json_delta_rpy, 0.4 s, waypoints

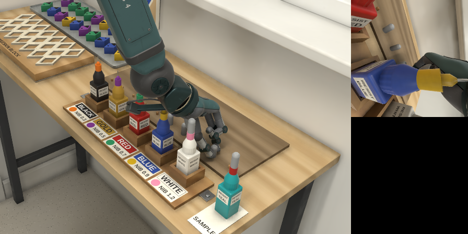R 677 -95 27, 16 -41 -90, 93 38 0, 3, tips 15 33 124, 16 59 126, 7 43 74. Camera 206 -633 606, 46 67 -58, 84 -53 6

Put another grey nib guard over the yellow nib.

{"arm": {"position": {"x": -0.7, "y": 0.5, "z": 2.0}, "rotation": {"roll": 0.1, "pitch": 0.0, "yaw": 0.1}, "grip": 0.00, "thumb": {"thumb_x": 0.0, "thumb_y": 6.9, "thumb_z": -1.6}, "index": {"index_x": 0.6, "index_y": -10.7, "index_z": -2.6}, "middle": {"middle_x": 0.0, "middle_y": 0.0, "middle_z": -3.0}}}
